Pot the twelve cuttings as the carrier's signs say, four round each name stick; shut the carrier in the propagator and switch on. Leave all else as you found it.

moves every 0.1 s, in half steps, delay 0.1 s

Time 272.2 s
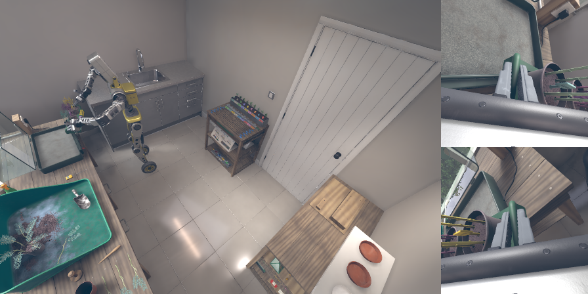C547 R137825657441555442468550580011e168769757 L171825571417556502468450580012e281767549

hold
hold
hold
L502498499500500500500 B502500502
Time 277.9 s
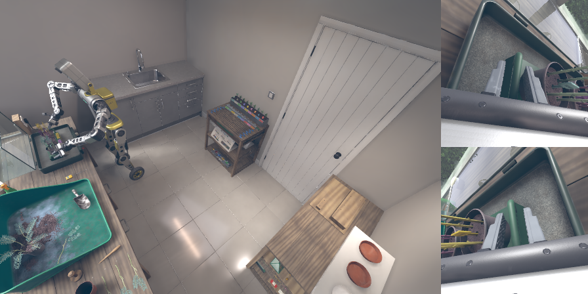C547 R110844576462555426444550566030e104778674 L170844505421556475444450566031e278781519

R506492510 L509494505
R511482523 L520488507
R517464536499502498500 L534478510
R518446540495506493500 L543472515503498503500
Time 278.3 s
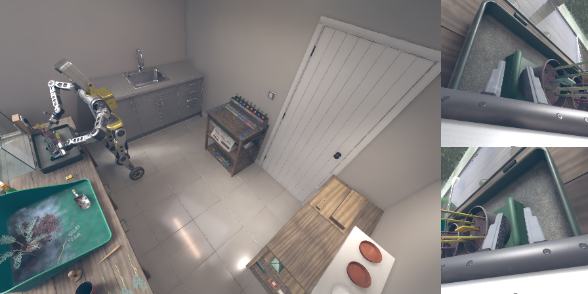C547 R111841579462555426444550566030e104778676 L173842506421556475444450566031e280781520

R507430523487510488500 L549472520507494508500
R492418501481516484500 L548478524509492512500
R484412487479520480500 L544486525512488515500
R482412481479520478500 L540492525516486518500
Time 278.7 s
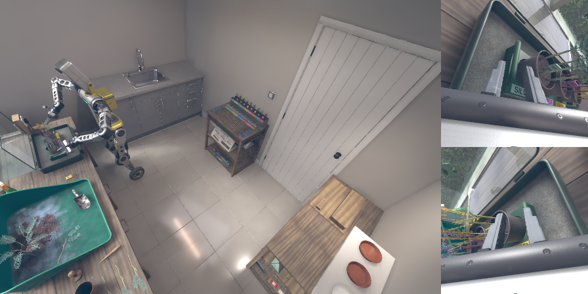C547 R112825583461551424455562565030e107774687 L183837510419552474444443561031e292779524

R481412479476520477500 L536498525516486519500
R482412477476522477500e498476494 L531500524517486521500
R486412471477522479500 L528502523517484521500
R490410463477520479500 L530502521516484519500
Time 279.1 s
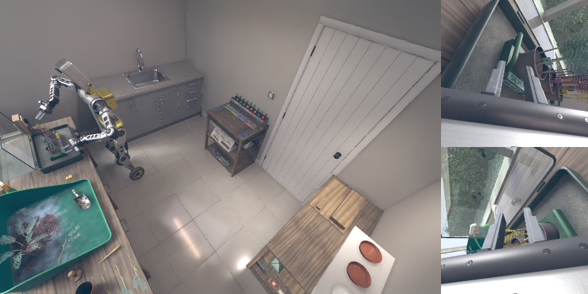C547 R108806578457545422477578558030e107770688 L190836516415543471448429547031e303784530

R493412455477520479500 L530502521516484519500
R497412449477520479500 L528502523517486521500
R501412442477520479500e491460433 L530502522517486521500
R504414434477520479500e494458420 L528502523517484521500
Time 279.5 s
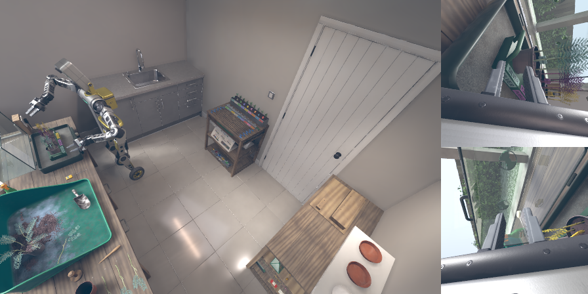C547 R107787568452538421498589545030e105765679 L197837520413535466455417532031e309786535

R503422421480518482500 L528502523517484521500
R502434411483516483500 L529504525517486521500
R498446402487512488500 L530508527516486519500
R494458397490510491500 L530512531516484519500
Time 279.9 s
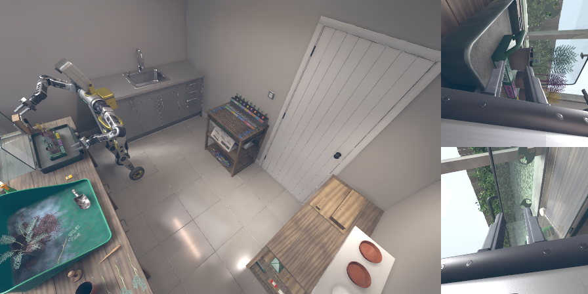C547 R107771551446534423516594531030e105756660 L203838526412526460465408516031e313786538

R492470393491508493500 L530516538516484519500
R492476392491506495500e530486407 L530520544516486519500
R488480393494504496500 L526528550513488516500
R483482397495504498500 L521536554510490513500
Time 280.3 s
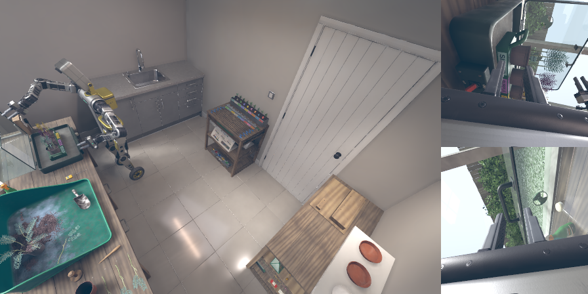C547 R106765528444533424523594524030e109753639 L210841534414519453478402501031e314790540

R476496406497502497500 L518542555509492512500
R468506418497502499500 L515544554508494510500
R460516432 L512544551507494506500
R458520443 L504542543504496505500e481548512
